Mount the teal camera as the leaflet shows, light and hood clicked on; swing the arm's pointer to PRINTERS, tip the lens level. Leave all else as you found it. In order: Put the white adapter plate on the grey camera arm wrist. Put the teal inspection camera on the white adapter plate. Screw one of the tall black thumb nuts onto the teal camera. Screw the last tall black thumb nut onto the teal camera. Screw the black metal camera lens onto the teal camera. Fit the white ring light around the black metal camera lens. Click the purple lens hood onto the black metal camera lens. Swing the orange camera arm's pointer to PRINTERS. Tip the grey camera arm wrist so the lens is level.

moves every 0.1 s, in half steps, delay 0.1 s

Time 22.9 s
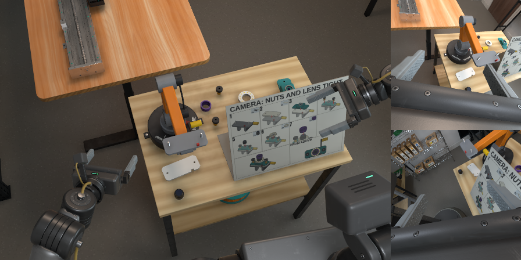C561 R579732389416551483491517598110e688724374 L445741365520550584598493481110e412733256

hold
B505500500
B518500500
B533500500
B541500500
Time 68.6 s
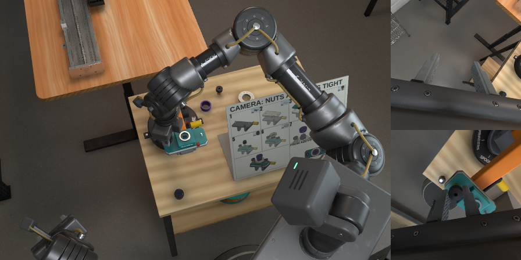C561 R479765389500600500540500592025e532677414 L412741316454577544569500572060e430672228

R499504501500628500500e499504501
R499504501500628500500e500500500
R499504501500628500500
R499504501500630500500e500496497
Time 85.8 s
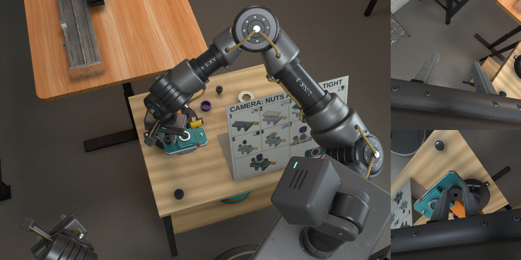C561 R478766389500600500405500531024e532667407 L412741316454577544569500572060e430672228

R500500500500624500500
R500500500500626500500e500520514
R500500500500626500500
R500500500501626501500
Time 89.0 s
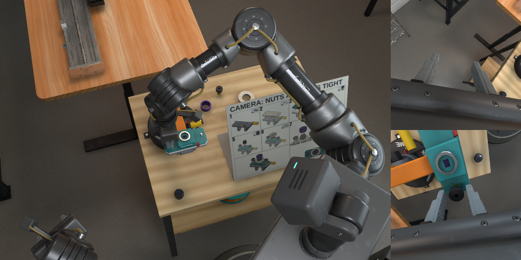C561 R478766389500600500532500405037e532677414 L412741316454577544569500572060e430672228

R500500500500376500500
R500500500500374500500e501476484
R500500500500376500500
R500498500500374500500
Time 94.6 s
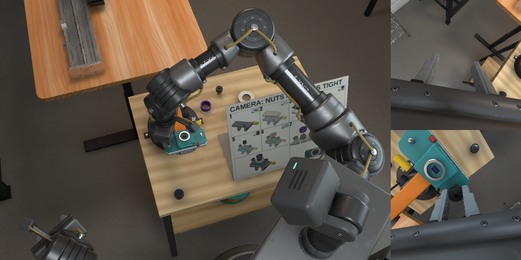C561 R478766389500600500476500403025e531679414 L412741316454577544569500572060e430672228

hold
hold
hold
R500500503500502500514
hold
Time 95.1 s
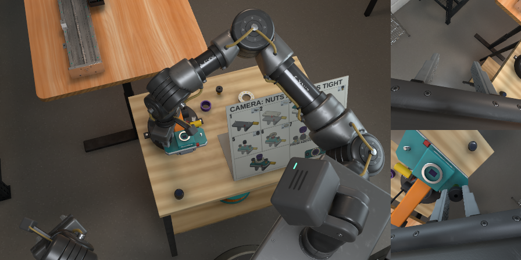C561 R478766389500600500468500405025e531680415 L412741316454577544569500572060e430672228

hold
R500500500
R501488499e503482494
R500466497e508460486
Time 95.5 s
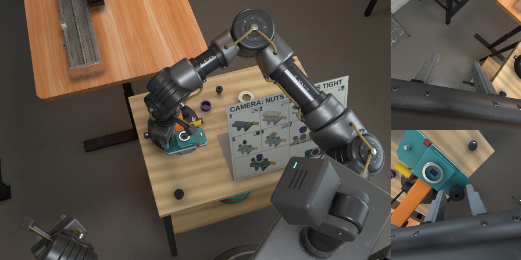C561 R478766390500600500467500405039e531680415 L412741316454577544569500572060e430672228

R506450508500492500509e518448487
R516448524500478500500e533452499
R530468552500454500500
R544502581500430500500
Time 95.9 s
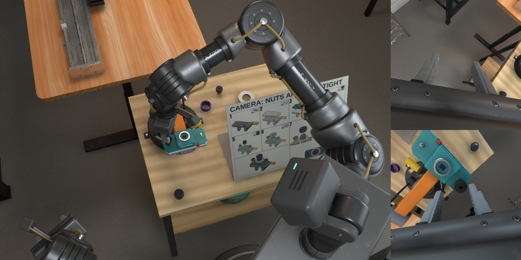C561 R480757392500600500477500403048e535671413 L412741315454577545569500572060e430672228

R555530603500412500500
R559542610500406500500e564510552
R559544607500404500500e562516548
R558544606500402500500e562530551
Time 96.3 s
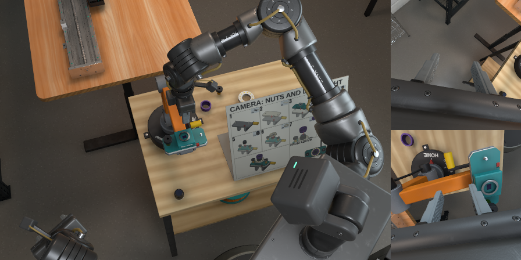C561 R491763412500600500535500406048e547671422 L412741316454577544569500572060e430672228

R558548606500402500500e559548554
R557552607500402500500e555550549
R555560606501402499500e550556544
R554564602503400500500e547564541
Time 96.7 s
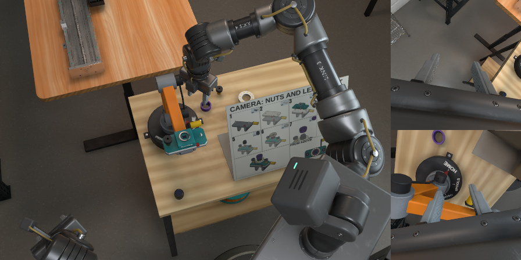C561 R503773433500600499586500449048e559679432 L412741316454577544569500572060e430672228

R552568598501398501500e544564535
R548570596501400501500e534564528
R547576595501400499500e525566523
R544580592503402500500e518568518
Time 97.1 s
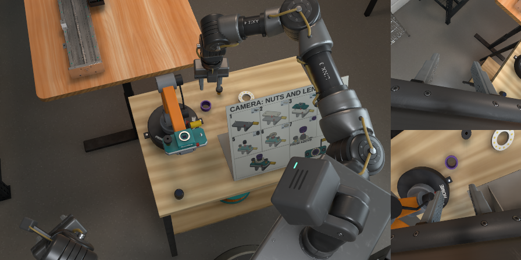C561 R513787453500600499599500515048e567691439 L412741316454577544569500572060e430672228

R541580586501406501500e511570514
R537576576501416501500e507570510
R527562561501432501500e499556504
R517542540501452501500e499536501
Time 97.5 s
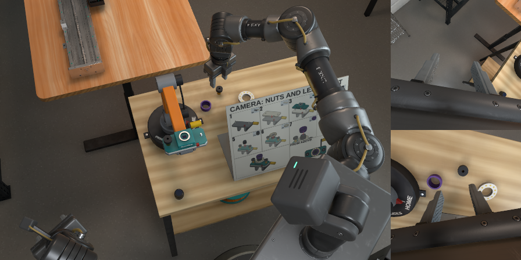C561 R522802469500600500572500569048e570705442 L412741316454577544569500572060e430672228

R508524523501472501500
hold
R497498503500496500500
hold
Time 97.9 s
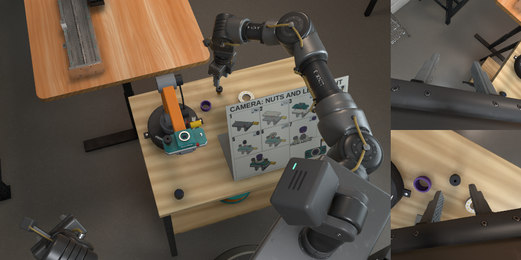C561 R523807474500600500559500581048e570710443 L412741316454577545569500572060e430672228

R500500500500500500500
R500504500
R500522500
R499544499
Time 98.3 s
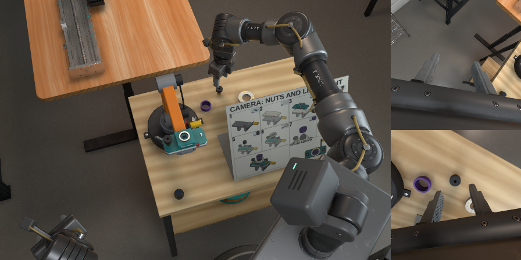C561 R523807474500600500559500581048e569710442 L412741316454577544569500572060e430672228

R497556500
R497556503
R499548501
R500540500
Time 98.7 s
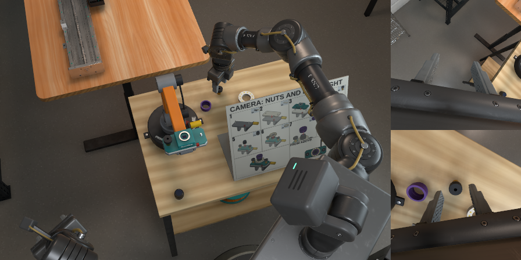C561 R523818474500600500559500581048e566717442 L412741316454577544569500572060e430672228

R500522500
hold
hold
R501498499500500500460
R500498500500500500460
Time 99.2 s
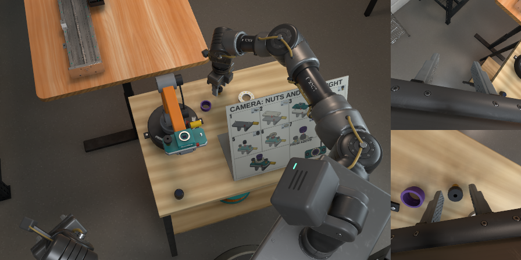C561 R523822474500600500559500581048e565721441 L412741316454577544569500572060e430672228

R500500500500500500460
R500500500500500500461
hold
hold
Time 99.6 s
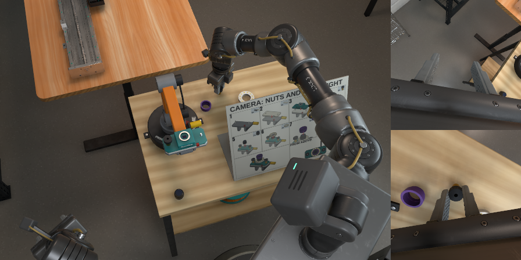C561 R523822474500600500559500581024e565720441 L412741316454577544569500572060e430672228

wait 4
R500500497
hold
hold
hold
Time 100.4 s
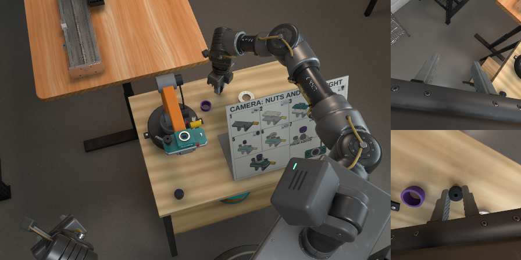C561 R523822474500600500559500581023e565720441 L412741316454577544569500572060e430672228

R499478499
R496456493500496500500
R490434479500476500500
R484424462500452500500e518446507
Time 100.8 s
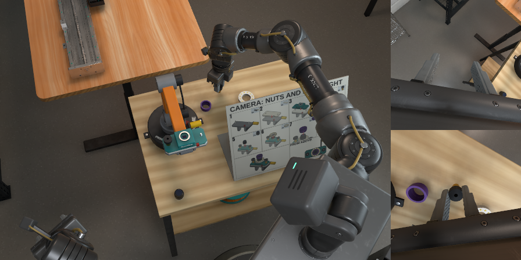C561 R522817473500600500557500582023e567718442 L412741316454577544569500572060e430672228

R476410442500428500500e517438503
R470404425500414500500e513428499
R470406411499406499500
R472410401499404499500
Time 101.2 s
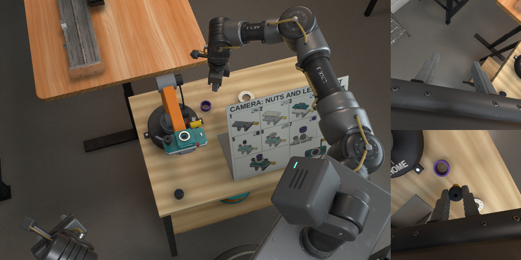C561 R517799461499600501510499599023e570705442 L412741316454577544569500572060e430672228

R474414395499404499500
R477418393499404499500
R479422388499404499500
R477424387499404499500
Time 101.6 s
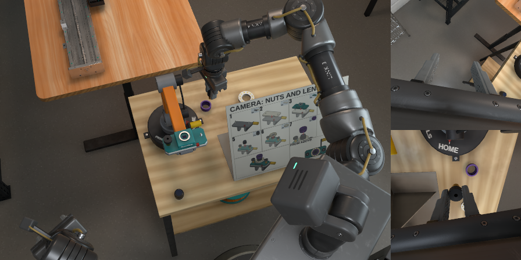C561 R512782440499600501447499585023e569691440 L412741316454577544569500572060e430672228

R479426385500406497500e467432467
R479426385499406499500e463422458
R477426384499404499500e462424453
R480430387499406499500e462432451
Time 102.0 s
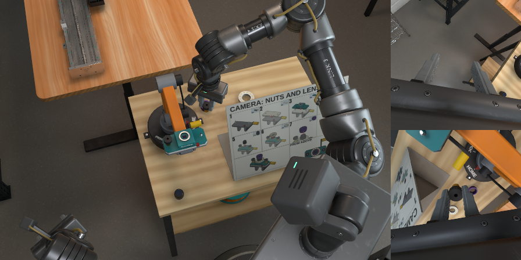C561 R507767418499600501406499535023e564678434 L412741316454577544569500572060e430672228

R482438394499410499500
R484454411499418499500
R489484441499436499500
R494512472499456499500
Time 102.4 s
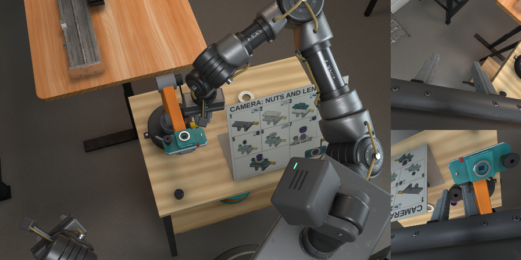C561 R504756398499600501403500476023e557666425 L412741316454577544569500572060e430672228

R497518492499478499500
hold
hold
hold
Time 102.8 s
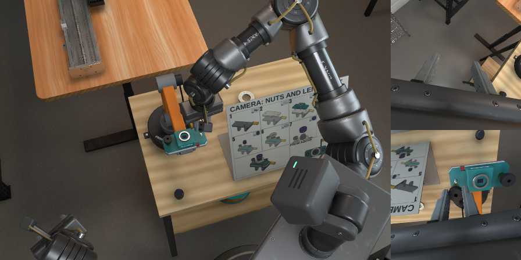C561 R503758397500600500407500462023e554666423 L412741316454577544569500572060e430672228

R501512499
R501524499
R501530499499500501500
R500526500
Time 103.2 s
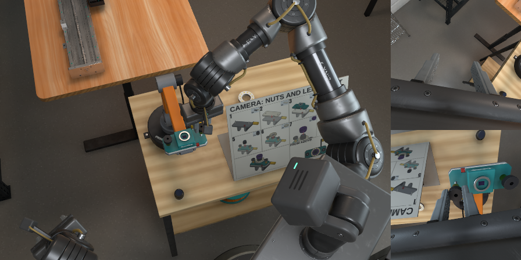C561 R503761396500600500407500462023e553668424 L412741316454577544569500572060e430672228

R500522500
R501518499
R500512500
hold
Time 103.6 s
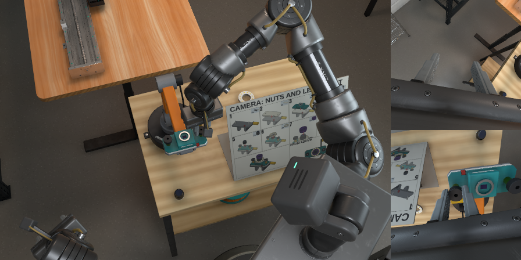C561 R503765396499600500407500462023e552671425 L412741316454577544569500572060e430672228

hold
hold
R500506500500540500500e497500497
R500506500500584500500
R500506500500614500500
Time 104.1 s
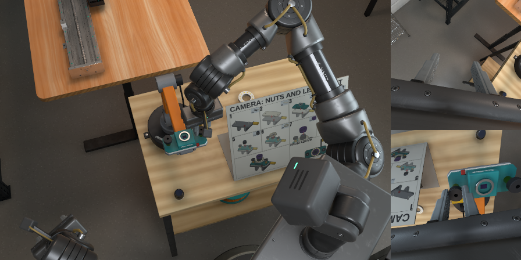C561 R503765396499600500405500470023e552671425 L412741316454577544569500572060e430672228

R500506500500624500500
R500506500500628500500e497512506
R500506500500630500500
R500506500500628500500
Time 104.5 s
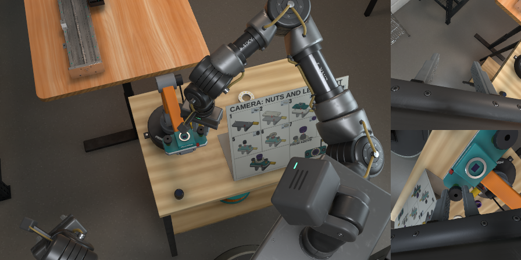C561 R503765396500600501413499549023e552673426 L412741316454577544569500572060e430672228

R500506500500630500500e499512507
R500506500499630501500
R500506500500630500500
R500506500500628500500e499512504
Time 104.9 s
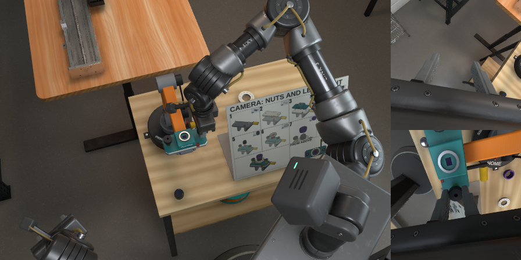C561 R503765396500600501482499598023e552674427 L412741316454577544569500572060e430672228

R500506500500628500500e499504501
R500506500500628500500e500488494
R500506500500630500500
R500506500500630500500
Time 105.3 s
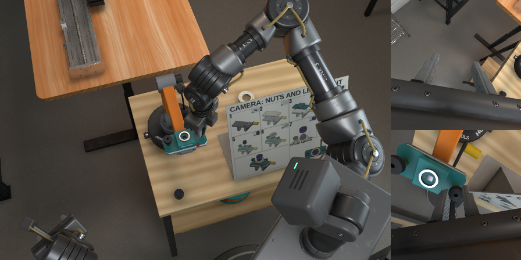C561 R503765397500600500563500578023e552675427 L412741316454577544569500572060e430672228

R500506500499630501500e500512506
R501506499499630501500
R501506499500628500500e499504501
R501506499500628500500e499492496
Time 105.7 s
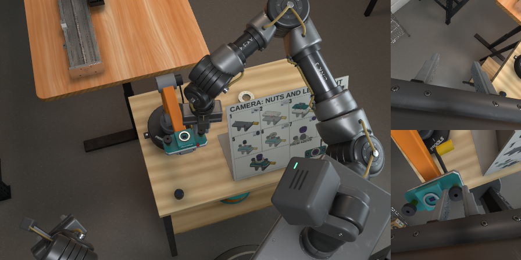C561 R503765397500600500600500500023e552676428 L412741316454577544569500572060e430672228

R501506499500628500500
R501506499500630500500e499504501
R501506499499628501500
R501506499500630500500e499510504
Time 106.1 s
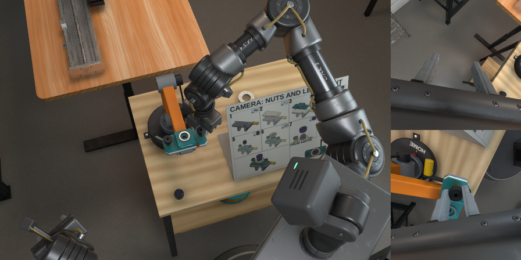C561 R503765397500600500565500424023e552675427 L412741316454577544569500572060e430672228

R501506499500626500500
R501506499500606500500
R500506500500582500500
R500506500500548500500
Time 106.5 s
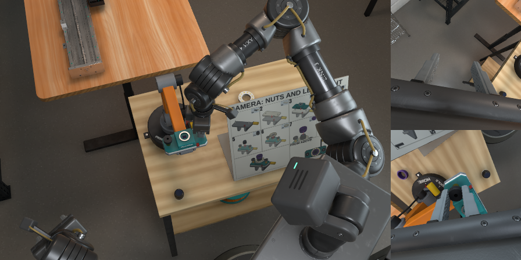C561 R503765396500600500487500401023e552677428 L412741316454577544569500572060e430672228

hold
hold
hold
R500506500500490500514e500494497
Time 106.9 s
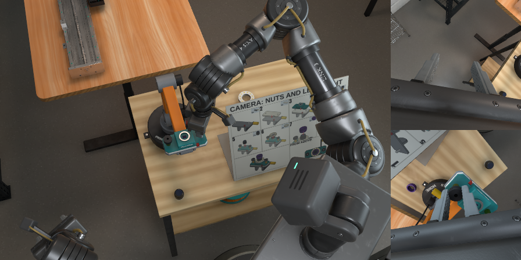C561 R503765396500600500467500406023e552678428 L412741316454577544569500572060e430672228

R500506500500474500500
R500504500500438500500
R500500500500402500500
R500498500500380500500
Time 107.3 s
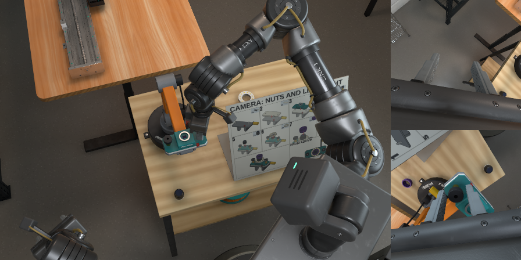C561 R503766396500600500486500401037e552677428 L412741316454577544569500572060e430672228

R500498500500376500500e500488494
R500500500500376500500
R500500500500376500500
R500500500500376500500e499488493
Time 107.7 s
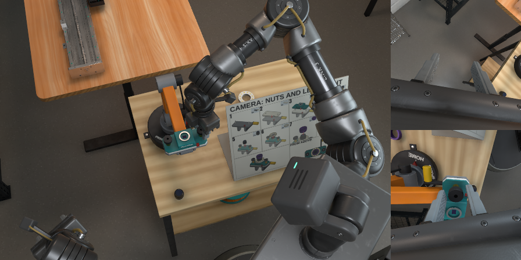C561 R503766396500600500564500423037e552675427 L412741316454577544569500572060e430672228

R499498501500374500500
R500498500500376500500
R500500500500374500500e499488493
R500500500500374500500
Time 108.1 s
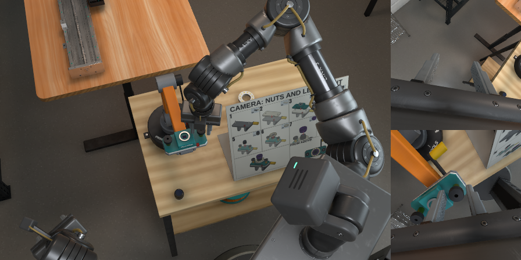C561 R503766396500600500600500499037e552673426 L412741316454577544569500572060e430672228

R500500500500374500500
R500500500500376500500
R500500500500374500500e499486490
R500500500500374500500
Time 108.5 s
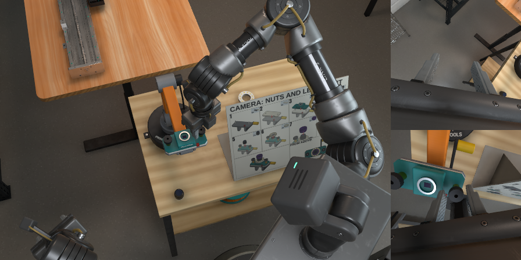C561 R503766396500600500566500575037e552671425 L412741316454577544569500572060e430672228

R501498499500372500500
R500498497500374500500
R500500500500374500500e500486492
R500500500500374500500
